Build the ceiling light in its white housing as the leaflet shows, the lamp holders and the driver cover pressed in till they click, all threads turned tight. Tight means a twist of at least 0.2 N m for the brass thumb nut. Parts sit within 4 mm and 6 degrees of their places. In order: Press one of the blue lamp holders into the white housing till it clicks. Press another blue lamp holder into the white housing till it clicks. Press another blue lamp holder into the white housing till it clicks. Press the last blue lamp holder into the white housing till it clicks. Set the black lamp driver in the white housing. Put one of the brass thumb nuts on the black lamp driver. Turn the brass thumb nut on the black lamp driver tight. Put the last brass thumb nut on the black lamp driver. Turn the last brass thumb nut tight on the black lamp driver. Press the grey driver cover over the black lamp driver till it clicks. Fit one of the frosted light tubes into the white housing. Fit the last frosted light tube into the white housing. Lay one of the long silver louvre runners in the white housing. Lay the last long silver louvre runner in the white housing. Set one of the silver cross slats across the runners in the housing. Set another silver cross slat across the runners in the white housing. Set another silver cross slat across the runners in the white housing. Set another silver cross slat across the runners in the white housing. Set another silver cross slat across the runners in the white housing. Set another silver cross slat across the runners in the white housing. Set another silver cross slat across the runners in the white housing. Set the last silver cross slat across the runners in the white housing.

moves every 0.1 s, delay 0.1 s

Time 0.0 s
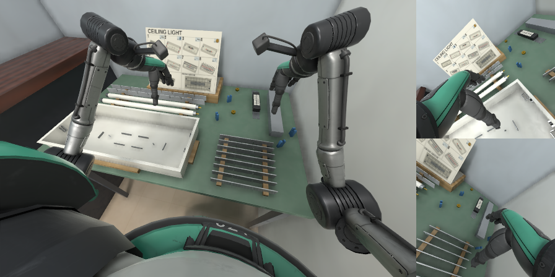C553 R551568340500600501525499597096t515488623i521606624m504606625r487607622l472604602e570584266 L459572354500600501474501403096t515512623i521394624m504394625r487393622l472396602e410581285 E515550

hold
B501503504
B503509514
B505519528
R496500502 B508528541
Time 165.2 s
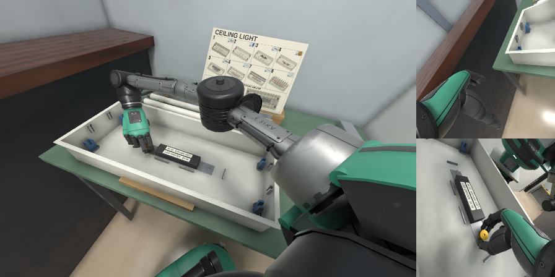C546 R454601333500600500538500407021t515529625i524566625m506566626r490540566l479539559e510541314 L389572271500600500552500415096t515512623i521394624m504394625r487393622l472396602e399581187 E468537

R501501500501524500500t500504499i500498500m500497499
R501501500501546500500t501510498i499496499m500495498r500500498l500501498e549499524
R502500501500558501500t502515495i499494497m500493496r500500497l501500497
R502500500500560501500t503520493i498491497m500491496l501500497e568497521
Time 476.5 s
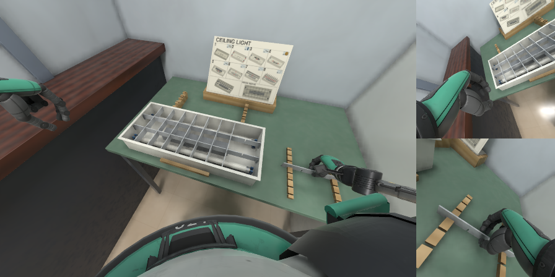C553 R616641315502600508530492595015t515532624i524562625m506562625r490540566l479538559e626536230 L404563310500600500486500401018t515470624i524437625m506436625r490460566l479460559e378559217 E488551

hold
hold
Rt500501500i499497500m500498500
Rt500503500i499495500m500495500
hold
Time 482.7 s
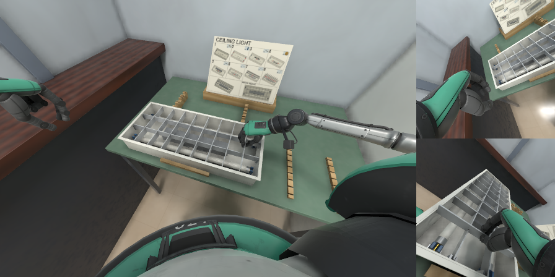C553 R540622336487599504405486529000t515539623i524551625m506551625r490543556l478542551e620550269 L404563310500600500486500401018t515470624i524437625m506436625r490460566l479460559e378559217 E488551

hold
R501502501501500500500
R501505501
R500507500
R500507500
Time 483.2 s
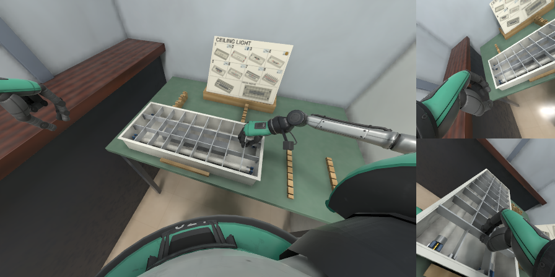C553 R540624337487599505405486529000t515539623i524551625m506551625r490543556l478542551e620551269 L404563310500600500486500401018t515470624i524437625m506436625r490460566l479460559e378559217 E488551

R500507500
R500506500
R500504500
R501503500
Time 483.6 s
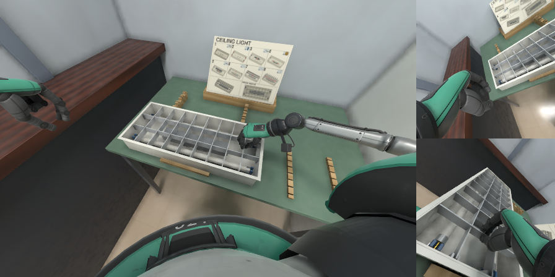C553 R540626337487599505405486529000t515539623i524551625m506551625r490543556l478542551e620552270 L404563310500600500486500401018t515470624i524437625m506436625r490460566l479460559e378559217 E488551

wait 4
R500500500t504529486i495483492m498485491
Rt501511496i498494497m499495497
Rt500499500i500501500m500501500
Rt500499500m500501500
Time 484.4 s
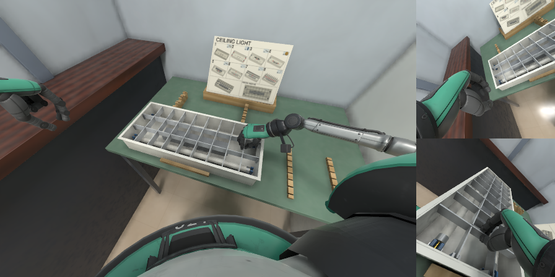C553 R540627337487599505405486529000t516538624i524552625m506551625r490543556l478542551e620552270 L404563310500600500486500401018t515470624i524437625m506436625r490460566l479460559e378559217 E488551

Rt500499500i500502500m500501500
Rt500499500i500502500m500502500
Rt500495500i500507500m500507500r500499501l500499501
Rt500488500i500512500m500513500r500499502
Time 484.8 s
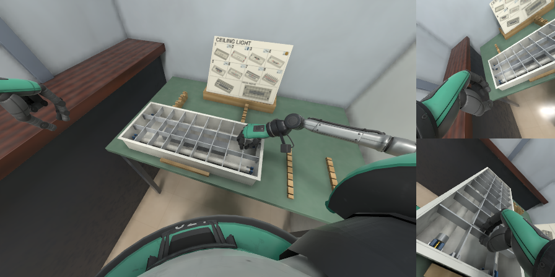C553 R540627337487599505405486529003t515536624i524554626m506554625r490543556l478542551e620552270 L404563310500600500486500401018t515470624i524437625m506436625r490460566l479460559e378559217 E488551

Rt500485500i500516500m500516500r500498506l501498505
Rt500486501i500515500m500515500r500499504l501499504
Rt500493501m500509500l501499506
Rt500497500r500498503
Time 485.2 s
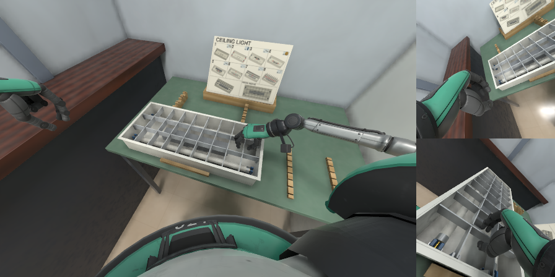C553 R540627337487599505405486529037t515520624i524572626m507572625r490541561l478540555e620552270 L404563310500600500486500401018t515470624i524437625m506436625r490460566l479460559e378559217 E488551

Rr500498503l501499504
Rr500499503l500500502
Rr500500502
hold
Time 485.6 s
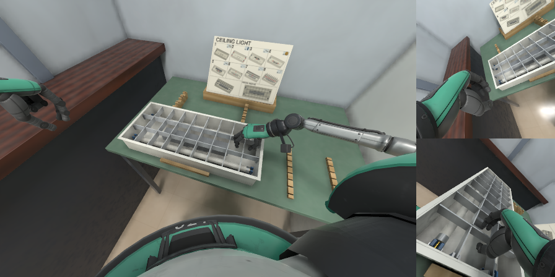C553 R540627337487599505405486529040t515519624i524574626m507574625r490539565l478539560e620552270 L404563310500600500486500401018t515470624i524437625m506436625r490460566l479460559e378559217 E488551

Rr500501501l501500500
R500498500r500501501
R500496500r500501501
R500492500
R500486500
R500477500
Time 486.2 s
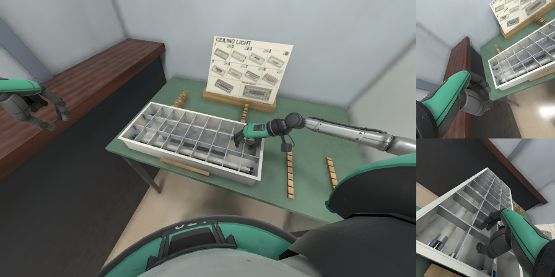C553 R540625337487599505405486529040t515519624i524574626m507574625r490540566l479539560e620551269 L404563310500600500486500401018t515470624i524437625m506436625r490460566l479460559e378559217 E488551

R500468500
R500459501
R500455501
R500456501
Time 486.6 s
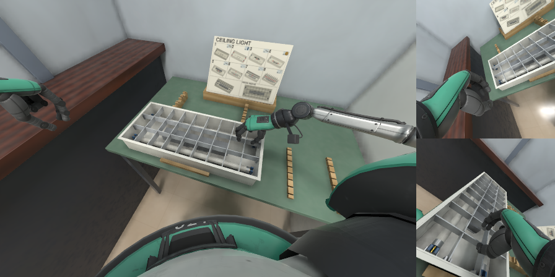C553 R540610337487599505405486529040t515519624i524574626m507574625r490540566l479539560e622543268 L404563310500600500486500401018t515470624i524437625m506436625r490460566l479460559e378559217 E488551

R500461500
R500470500
R500481500
R500491500
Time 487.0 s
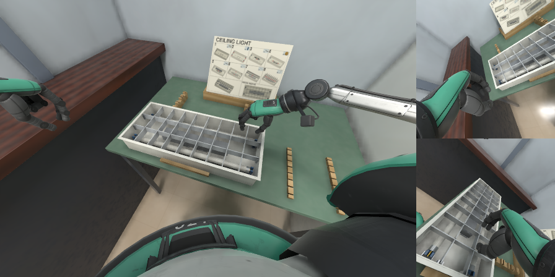C553 R540596337487599505405486529040t515519624i524575626m507574625r490540566l479539560e623537267 L404563310500600500486500401018t515470624i524437625m506436625r490460566l479460559e378559217 E488551

hold
hold
hold
hold
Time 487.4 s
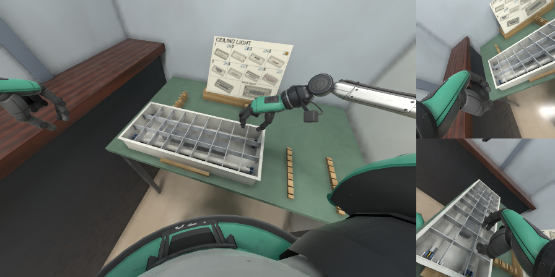C553 R540594337487599505405486529040t515519624i524575626m507574625r490540566l479539560e623537267 L404563310500600500486500401018t515470624i524437625m506436625r490460566l479460559e378559217 E488551

hold
hold
hold
hold
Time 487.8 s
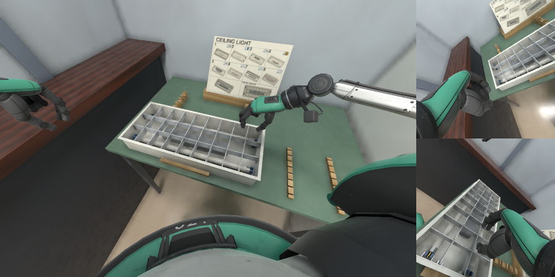C553 R540594337487599505405486529040t515519624i524575626m507574625r490540566l479539560e623537267 L404563310500600500486500401018t515470624i524437625m506436625r490460566l479460559e378559217 E488551

hold
hold
hold
hold
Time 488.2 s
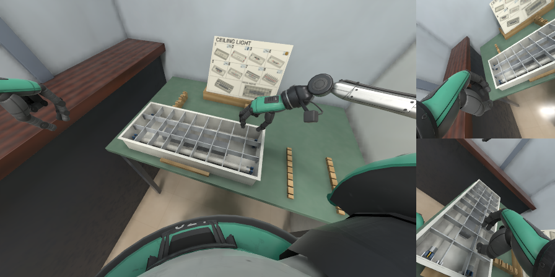C553 R540594337487599505405486529040t515519624i524575626m507574625r490540566l479539560e623537267 L404563310500600500486500401018t515470624i524437625m506436625r490460566l479460559e378559217 E488551

done
